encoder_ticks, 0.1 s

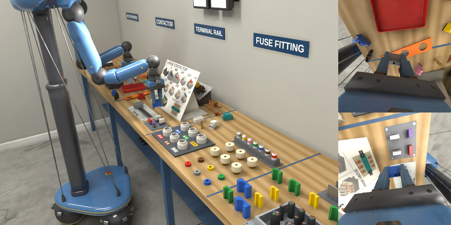R joints 17 8 101 0 -109 -123, 462 -334 986, 0 0 -100, -96 -27 0, 31. L joints -3 -11 122 0 -111 -96, 354 199 990, 0 0 -100, 98 -17 0, 31. Torso joints 833. Base. Camera 251 -2064 1623, 14 91 -38, 98 -19 -8
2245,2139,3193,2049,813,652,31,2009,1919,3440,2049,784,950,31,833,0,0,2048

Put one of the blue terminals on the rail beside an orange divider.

2245,2138,3194,2049,812,651,0,1976,1922,3437,2050,785,1086,0,833,0,0,2048
